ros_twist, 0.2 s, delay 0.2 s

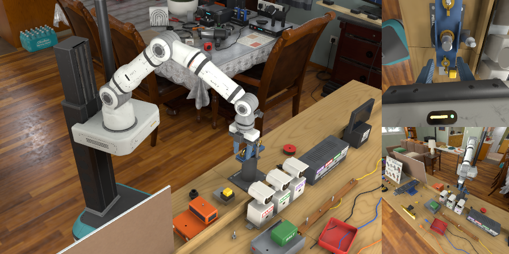R 681 -47 165, -1 1 -100, 97 -25 -1, 46. Base. Camera 1039 -1200 1127, -37 73 -57, 90 44 -1

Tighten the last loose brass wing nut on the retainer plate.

twist: {linear: {x: -0.045, y: -0.043, z: 0.002}, angular: {x: 0.00, y: -0.01, z: -0.09}}
gripper: {position: 0.046}
cmd_vel: {linear: {x: 0.000, y: 0.000}, angular: {z: 0.00}}
